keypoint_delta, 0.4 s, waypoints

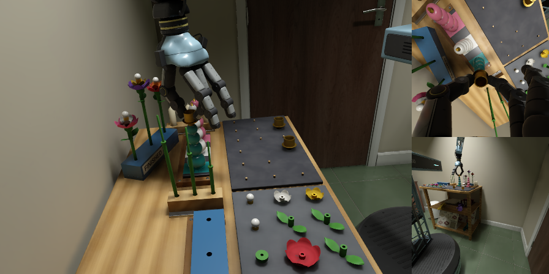R -65 270 671, 5 100 -3, 80 -6 -60, 23, tips 0 -24 175, 30 96 176, 0 23 178, -30 95 176. Base. Camera 1252, -4 46 89, 100 10 0

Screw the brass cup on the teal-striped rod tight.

R500499500511499492483500505t500521491i500500500m500466484r500500500 B500500500
